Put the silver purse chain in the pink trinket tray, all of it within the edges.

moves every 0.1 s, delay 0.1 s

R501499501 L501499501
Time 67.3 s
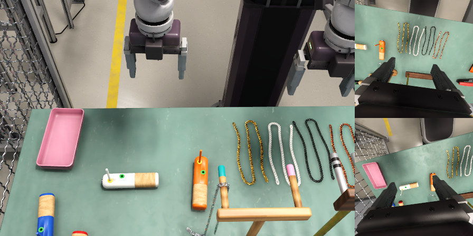C555 R492648386500600500600500497094e511529411 L572639365501600501600499496094e601531404

R502499499499500501500
R504500496497501502496
R507501491493502504500
R510502485489503506496
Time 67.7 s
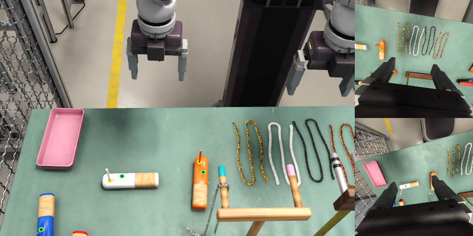C555 R493649383497600495600503496090e513529411 L572638365501600501600499496094e601531404

R512502480487504507500
R514502477485504507497
R515502476483504506500
R516502476482504505496e513508496 Le500499500
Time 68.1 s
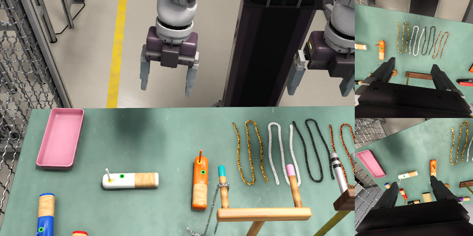C555 R498650373486596475599511488083e517530409 L572638365501600501600499496094e601531404

R517502476482504504500
R517502476481504502496
R516502476481503501500
R517501476481502501496
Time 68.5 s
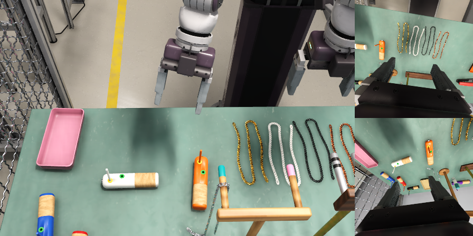C555 R504652362480585452597511479075e522535405 L572638365501600501600499496094e601531404

R518501475481502500500
R518501475481502500497
R519501474481501500500
R520501473481500500496
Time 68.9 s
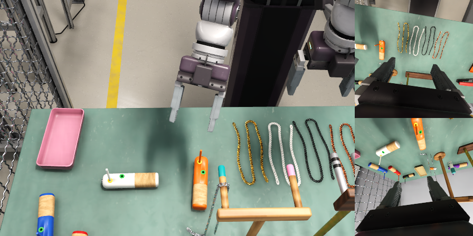C555 R512653351478569431596505474068e527544399 L572638365501600501600499496094e601531404

R521502472481500501500
R522502470481499502496
R522501470482499503500
R522501472483499504500
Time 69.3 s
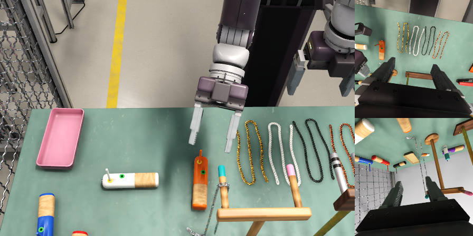C555 R520654337477548415596500474060e535557392 L572638365501600501600499496094e601531404

R518501478486499503500
R512500486491500502500
R507499494495500501500
hold
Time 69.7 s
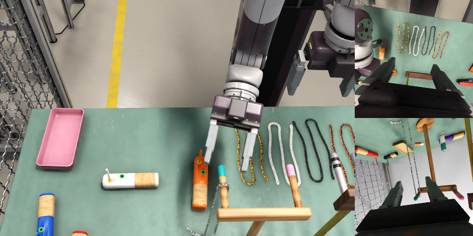C555 R526654330476534409597500474060e540566388 L572638365501600501600499496094e601531404

R501499500
hold
hold
hold
hold
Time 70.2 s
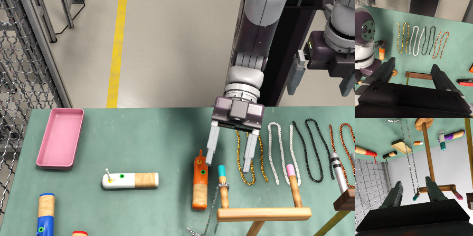C555 R526654330476534409597500474060e540566388 L572638365501600501600499496094e601531404

hold
R501498502
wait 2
R501499500500500500497
R500499496
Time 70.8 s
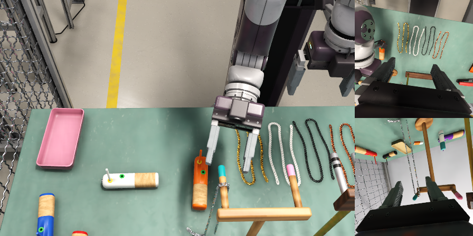C555 R526654330476534409597500474060e540566388 L572638365501600501600499496094e601531404

R498499491
R496499483
R494500476500500500495
R494499473
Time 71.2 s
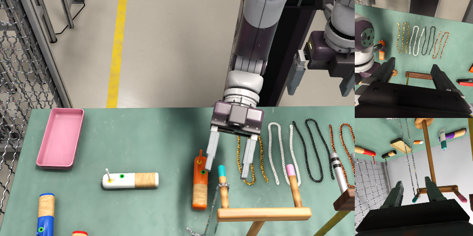C555 R524654324476534409597500474052e539567387 L572638365501600501600499496094e601531404

R494499474
R496499481
R497499489
R499499496
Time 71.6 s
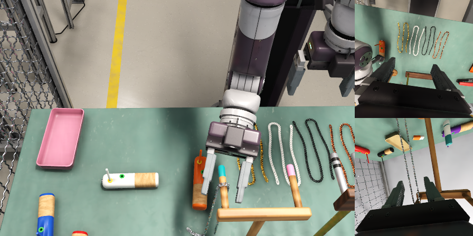C555 R522655314476534409597500474052e537569385 L572638365501600501600499496094e601531404

hold
hold
R501498501500500500460
R501498501500500500460
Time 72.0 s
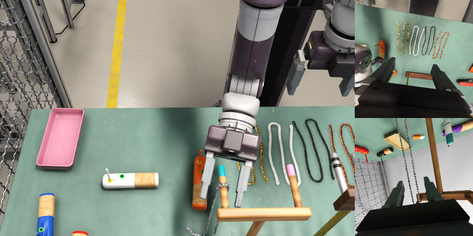C555 R521655313476534409597500474034e537569385 L572638365501600501600499496094e601531404

R501498501500500500466
hold
hold
hold
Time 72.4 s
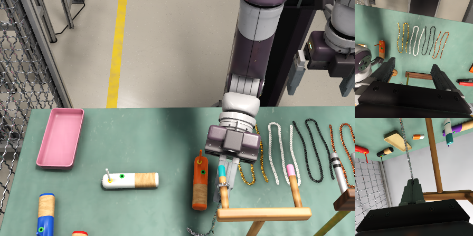C555 R521654313476535409597500474004e537568385 L572638365501600501600499496094e601531404

R500496503
R500493506
R501492511500499501500
R502493517500498501500
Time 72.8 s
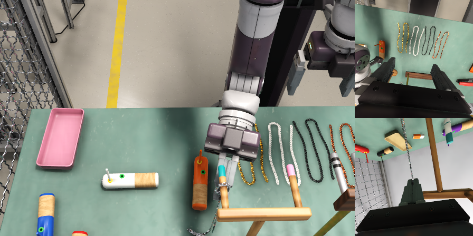C555 R521653315476535409597500474004e537566386 L572638365501600501600499496094e601531404

R501491521500497500500
R500488524
R497486529501498499500
R493483532503498499500
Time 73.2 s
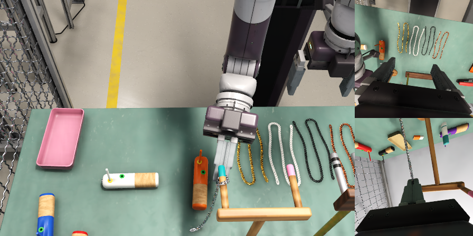C555 R521649324479535409597500478004e534560390 L572638365501600501600499496094e601531404

R487483532505500499500
R480484531507503499500
R472483527508506498500
R465483524509508498500
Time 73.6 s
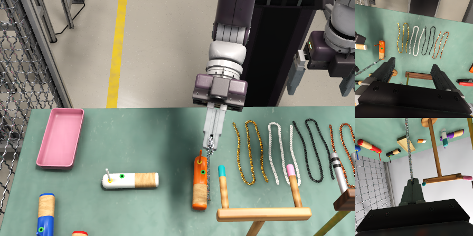C555 R514642338479543412597500476004e528547399 L572638365501600501600499496094e601531404

R458484522510511497500
R452485520511513497500
R449487520511514496500
R448490519510515496500
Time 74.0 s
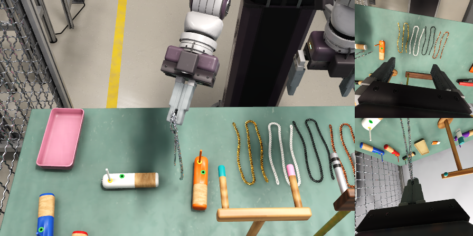C555 R492635348467559426591499459004e520535408 L572638365501600501600499496094e601531404

R447492518510515496500
R446493518509514495500
R447494518508514495500
R448495518508514495500
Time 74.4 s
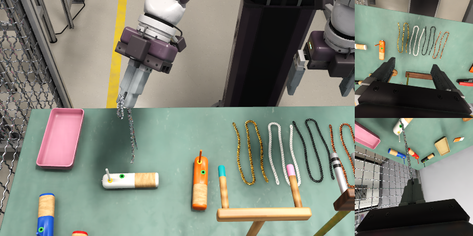C555 R472633355459569440582499443004e512531414 L572638365501600501600499496094e601531404

R448496518508513494500
R447496518508512493500
R447497517508511493500
R448498517507511494500
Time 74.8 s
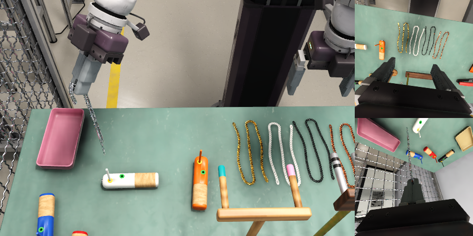C555 R447632363458581459570500428004e503532417 L572638365501600501600499496094e601531404

R453498516505510495500
R459498515504508495500
R467498513504506496500
R473498510503505497500
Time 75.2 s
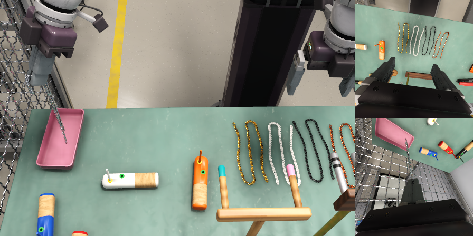C555 R431633368460586469561500421004e494537418 L572638365501600501600499496094e601531404

R481498507502503498500
R488499504501502499500
R495498502
hold
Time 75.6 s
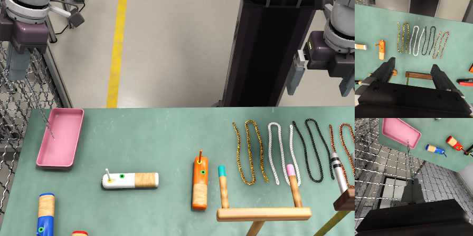C555 R423633370461588473558500418004e491539418 L572638365501600501600499496094e601531404

R502498501500500500500
hold
hold
hold
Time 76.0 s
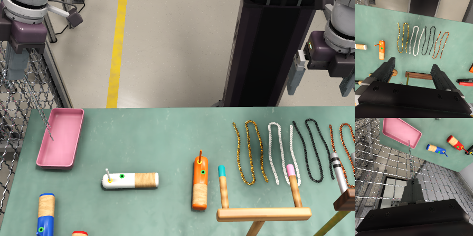C555 R423633370461588473558500418004e491539418 L572638365501600501600499496094e601531404

hold
hold
hold
hold
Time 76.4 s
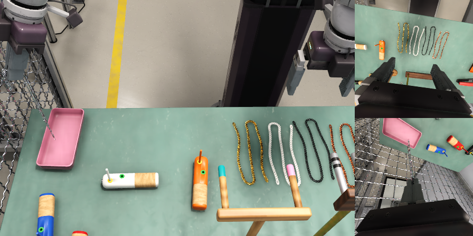C555 R423633370461588473558500418004e491539418 L572638365501600501600499496094e601531404

hold
hold
hold
hold
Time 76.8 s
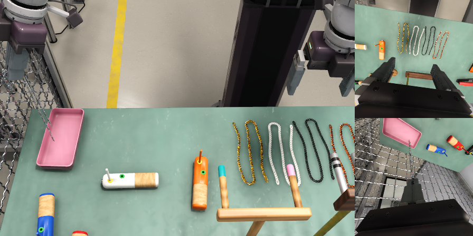C555 R423633370461588473558500418004e491539418 L572638365501600501600499496094e601531404

hold
hold
hold
hold
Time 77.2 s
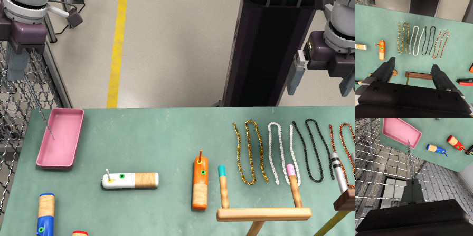C555 R423633370461588473558500418004e491539418 L572638365501600501600499496094e601531404

hold
hold
hold
hold
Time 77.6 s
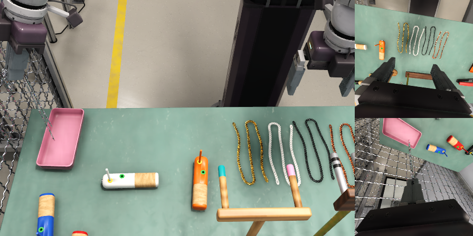C555 R423633370461588473558500418004e491539418 L572638365501600501600499496094e601531404

hold
hold
hold
hold
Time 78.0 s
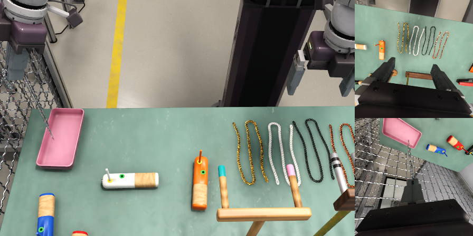C555 R423633370461588473558500418004e491539418 L572638365501600501600499496094e601531404

hold
hold
hold
hold
